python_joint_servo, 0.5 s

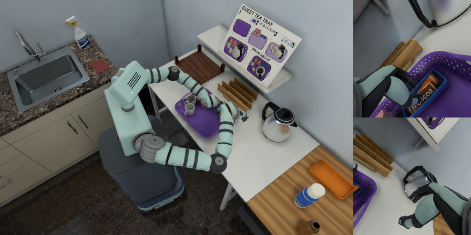R joints 70 52 -54 97 76 -94 89, 591 -180 187, 0 0 -100, 100 -7 0, 46, tips 12 10 105, 17 68 106, 3 69 106. L joints 82 20 -88 66 66 -77 113, 603 15 37, 0 0 -100, -98 -21 0, 24, tips 13 -21 104, 17 -58 105, 3 -57 105. Torso joints 261. Base. Camera 49 -734 1318, 17 54 -83, 91 -40 -8
right.servo_j([1.214, 0.910, -0.947, 1.700, 1.327, -1.638, 1.561])
right.gripper.move(0.046)
right.move_thumb(0.012, 0.010, 0.105)
right.move_index(0.017, 0.068, 0.106)
right.move_middle(0.003, 0.069, 0.106)
left.servo_j([1.428, 0.350, -1.538, 1.147, 1.153, -1.344, 1.972])
left.gripper.move(0.024)
left.move_thumb(0.013, -0.021, 0.104)
left.move_index(0.017, -0.058, 0.105)
left.move_middle(0.003, -0.057, 0.105)
torso.move(0.261)
base.move(0.000, 0.000, 0.000)

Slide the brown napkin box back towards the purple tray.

right.move_thumb(0.013, 0.010, 0.105)
right.move_index(0.017, 0.069, 0.106)
left.servo_j([1.443, 0.365, -1.526, 1.175, 1.174, -1.371, 1.978])
left.gripper.move(0.027)
left.move_thumb(0.013, -0.020, 0.104)
left.move_index(0.017, -0.059, 0.105)
left.move_middle(0.003, -0.059, 0.105)
